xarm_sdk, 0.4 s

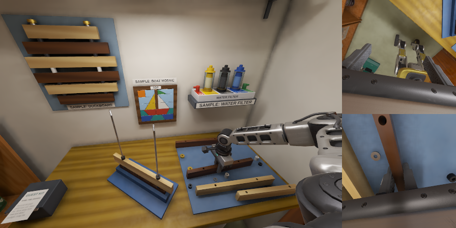R 333 -471 33, 0 0 -100, 94 -34 0, 18. L 330 219 446, 0 0 -100, 0 -100 0, 110. Base. Head -32 29. Camera 117 -48 579, 74 -47 -48, -53 -85 0
right.set_servo_cartesian([332.5, -471.3, 32.8, -180.0, 0.3, 70.2])
right.set_gripper_position(138)
left.set_servo_cartesian([329.9, 219.4, 445.8, 180.0, 0.0, 0.1])
left.set_gripper_position(850)
base.move(0.0, 0.0, 0.0)
head.move(-32.1, 28.7)

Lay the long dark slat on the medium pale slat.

right.set_servo_cartesian([333.5, -470.1, 81.6, -179.9, 0.3, 70.2])
right.set_gripper_position(3)
base.move(0.0, -0.1, 0.0)
